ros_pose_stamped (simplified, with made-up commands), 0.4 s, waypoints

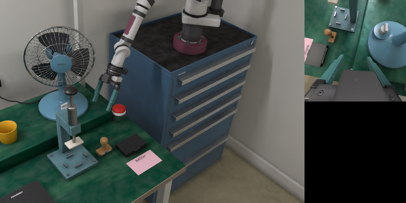R 440 -374 879, 36 -28 -89, -61 -79 0, 74. Camera 1595 -179 1788, -80 1 -60, -5 99 9
pose: {position: {x: 0.4405, y: -0.3736, z: 0.8792}, orientation: {x: 0.921, y: -0.312, z: 0.221, w: 0.075}}
gripper: {position: 0.0745}

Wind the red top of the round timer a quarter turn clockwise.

pose: {position: {x: 0.3805, y: -0.3074, z: 0.8627}, orientation: {x: 0.978, y: -0.210, z: 0.002, w: 0.000}}
